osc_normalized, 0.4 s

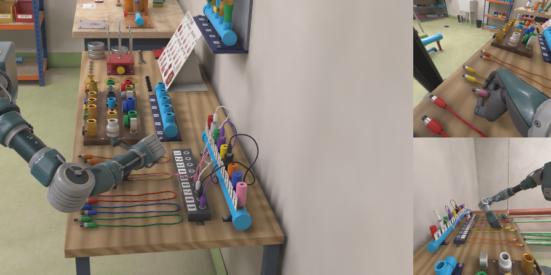R 376 -58 7, -49 -8 -87, -16 99 -1, 13, tips 17 28 107, 17 68 108, 6 43 74, -10 40 66, -21 39 59. Base. Camera 369 -1564 915, 18 88 -44, 98 -18 5

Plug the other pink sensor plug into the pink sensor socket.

[0.016, -0.083, -0.004, 0.000, 0.000, 0.000, 0.75, 0.000, 0.000, 0.000, 0.001, -0.007, -0.004, 0.000, 0.000, 0.000, 0.000, 0.000, 0.000, 0.000, 0.000, 0.000, 0.000, 0.000, 0.000]
